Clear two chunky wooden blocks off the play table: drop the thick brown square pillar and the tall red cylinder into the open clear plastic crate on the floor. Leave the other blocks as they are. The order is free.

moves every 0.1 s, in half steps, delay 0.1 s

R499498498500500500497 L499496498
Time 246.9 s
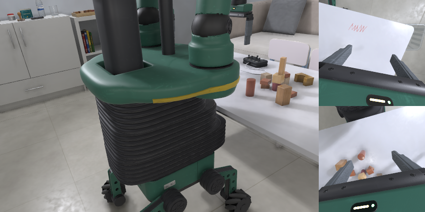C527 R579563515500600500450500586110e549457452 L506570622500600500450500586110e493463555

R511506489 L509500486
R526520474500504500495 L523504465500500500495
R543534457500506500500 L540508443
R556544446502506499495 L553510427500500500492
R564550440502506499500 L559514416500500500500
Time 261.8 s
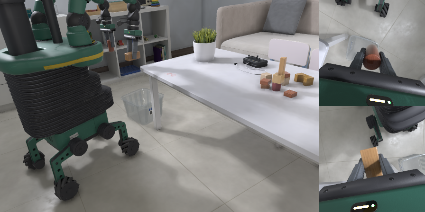C527 R453589585484598487438501578039e429459565 L407590675500600500425500566038e361467643

B501504498
B503510493
B505519486
B508528479
B511537473
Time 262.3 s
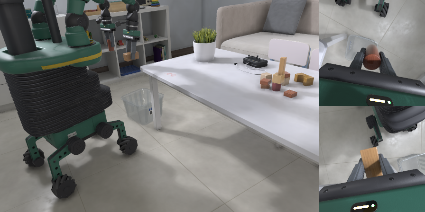C527 R450590587483598488441500581039e423459569 L407590679499600500428499569038e358467650

B514545467
B516550462
B518555458
B519560454
B521563452
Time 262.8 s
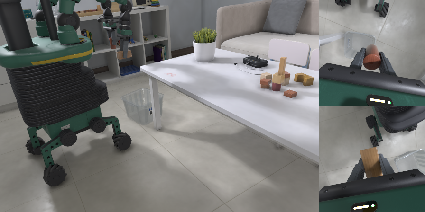C527 R439590598482598490452500587039e412459581 L408590695500600500437500578038e356467669

B521565451
B521565451
B521564452
B521562453
B519559456
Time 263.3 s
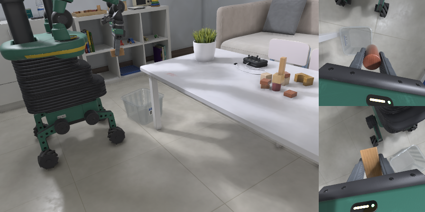C527 R425590617480598494470500595039e394459608 L414590718500600500454500589038e360467706

B517554459
B515548464
B513541469
B510533475
B507525481
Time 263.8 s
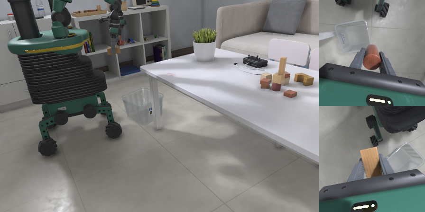C527 R419589630480598496482500598039e388459623 L421590731500600500465500594038e364467724

B505516488
hold
hold
hold
hold
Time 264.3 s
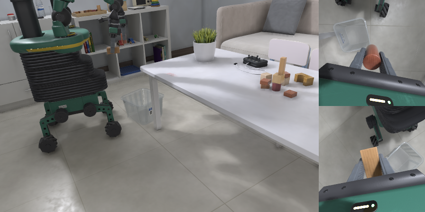C527 R418590632480598497485500599039e386459628 L422590733500600500468500595038e366467730

hold
L498498501
R499502498 L499500498
R499510498e502514499 L499508498e502514499
R500518500e500524500 L500520500e500524500
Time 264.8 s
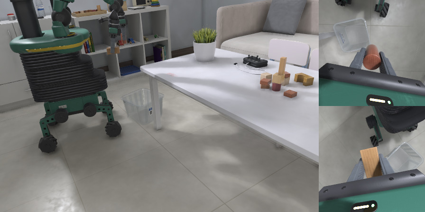C527 R418590632480598497485500599039e386459628 L422590733500600500468500595038e366467730

R498528501e498534501 L498528501e500534500
R498536501e500540500 L498536501e500540500
R497544499e504546500 L498544501e503546501
R499552498e510548503 L497552499e507550502
R500548500e507546502 L497546499e505546502
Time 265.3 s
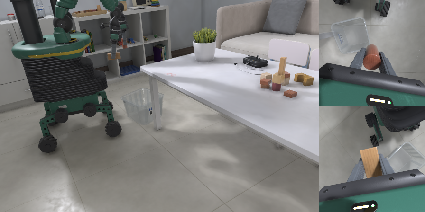C527 R418602632479598497485500599039e387471628 L422602733500600500468500595038e367479730

R498544501e504544500 L500544500e503546501
R498536501e497542499 L500536500e500542500
R498536501e498542501 L500538500e500542500
R500538500e500542500 L498538501e500542500
R499538498e502544499 L498538501e500542500
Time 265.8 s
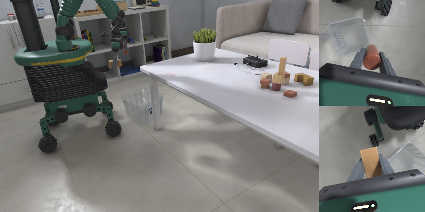C527 R418614632480598497485500599039e387482628 L422614733500600500468500595038e367490730

R499540498e502544499 L499540498e500544500
R498542501e503544501 L499542498e503546501
R498540501e501544502 L498540501e503544501
R498536501e498542501 L498536501e500542500
R500538500e500542500 L498538501e500542500
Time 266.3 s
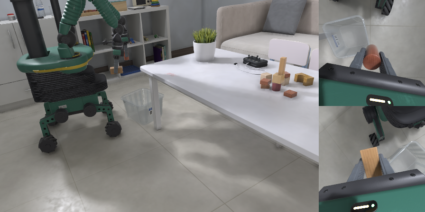C527 R418624632480598497485500599039e388491628 L422624733500600500468500595038e367499730

R500538500e500544500 L500538500e500544500
R500540500e500544500 L500540500e500544500
R498540501e500544500 L500538500e500544500
R498542501e503544501 L498542501e503544501
R499540498e503544501 L498540501e503544501
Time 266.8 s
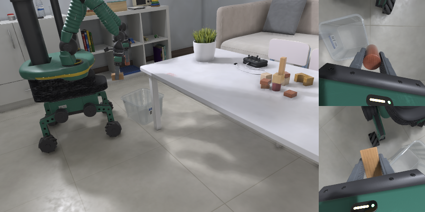C527 R418635632480598497485500599039e387503628 L422635733500600500468500595038e367511730

R499538498e500542500 L498538501e500542500
R498538501e500542500 L499538498e500542500
R498538501e500542500 L499538498e500542500
R500538500e500542500 L500538500e500542500
R500536500e499542498 L498536501e500542500
